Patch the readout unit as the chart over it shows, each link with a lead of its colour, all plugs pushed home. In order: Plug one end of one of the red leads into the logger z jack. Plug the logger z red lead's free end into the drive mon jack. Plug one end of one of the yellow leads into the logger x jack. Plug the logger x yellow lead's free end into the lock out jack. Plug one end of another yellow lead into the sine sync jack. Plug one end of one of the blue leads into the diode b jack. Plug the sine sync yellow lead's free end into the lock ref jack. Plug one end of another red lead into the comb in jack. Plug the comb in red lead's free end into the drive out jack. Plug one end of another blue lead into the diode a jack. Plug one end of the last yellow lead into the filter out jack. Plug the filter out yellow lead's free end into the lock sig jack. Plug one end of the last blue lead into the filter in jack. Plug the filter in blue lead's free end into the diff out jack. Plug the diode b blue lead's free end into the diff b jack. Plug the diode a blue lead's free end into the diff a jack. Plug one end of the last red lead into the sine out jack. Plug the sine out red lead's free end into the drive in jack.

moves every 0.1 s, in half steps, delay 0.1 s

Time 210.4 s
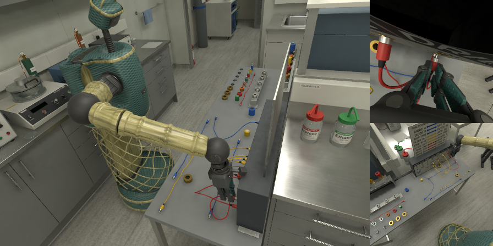C536 R520686384513599494459500409011e401595419

hold
R503490501
R491492505e473502491
R480494510
R469498514
R467504515
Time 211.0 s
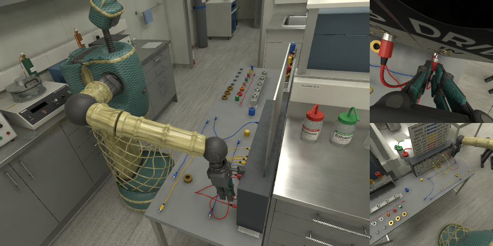C536 R518686385515599493459500409011e397595417

R470510511
R482508505
hold
hold
hold
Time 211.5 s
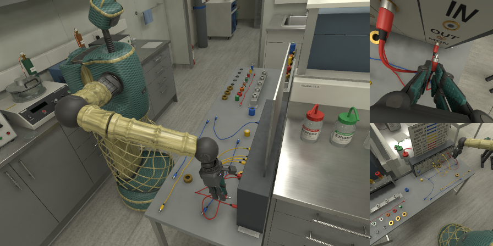C536 R512687386515599493459500409011e390595416

hold
R499498503
hold
hold
hold
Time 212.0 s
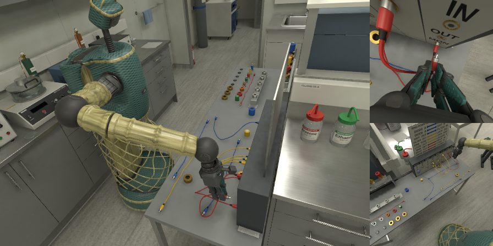C536 R512687387515599493459500409011e390595416

R516496496
R529496493
R533496492
R527496492
R518496495
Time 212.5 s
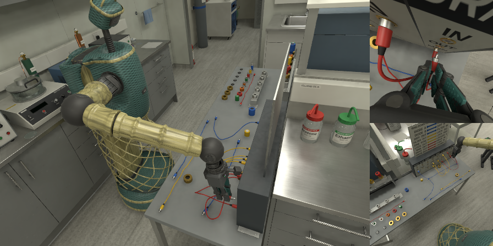C536 R517687385515599493459500409011e396595417

R511496496
R507496497
R504494500
R503492501
R504490500
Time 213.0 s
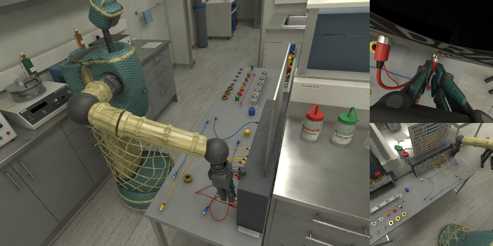C536 R520687384515599493459500409011e400595418

hold
hold
R508490499e497506497
R513490495e504508499
R517490494e507504502
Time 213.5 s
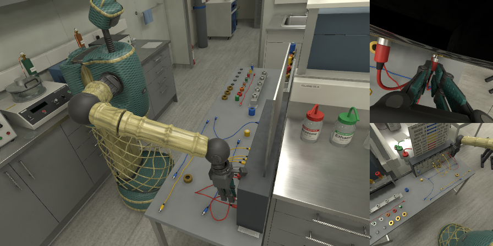C536 R521687383514599494459500409011e401596418

R519490493498502494500e508498503
hold
hold
hold
R504490499
R499488503
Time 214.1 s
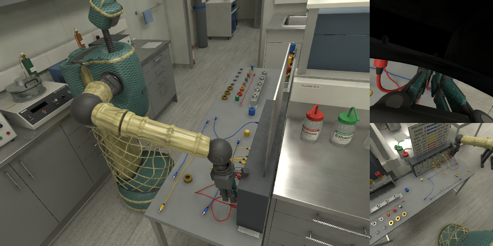C536 R522686383513599495459500409012e402596419

R497488503
hold
hold
hold
R500488504499500498511
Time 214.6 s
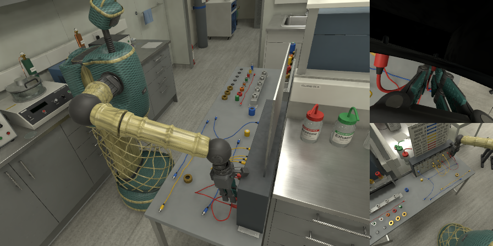C536 R522686383514599494459500409012e401596419

R501488502
hold
R498496501
R493472503
R484444508
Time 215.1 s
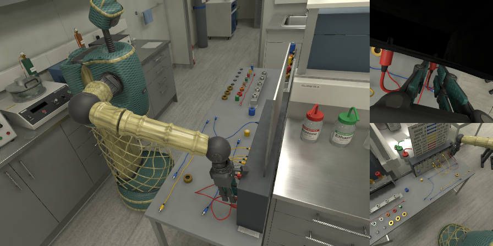C536 R522684383515599494459500409023e401595419

R470422518e454474498
R455420528e438476494
R440442540500496500500e421484490
R437470554501488502524e422496487
R464490578501474504500e455498494
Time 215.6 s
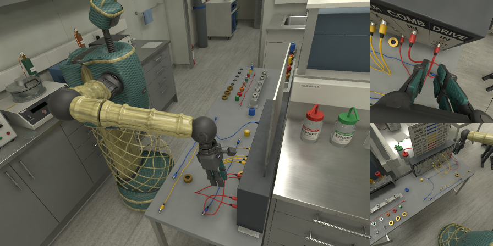C536 R510667390516598493461500408023e386589418

R503496602502458506500e499494503
R537498619500446506500e535486512
R554496625500442506500e558482518
R557496626500442506500e568484521
R559496625500442504500e571488522
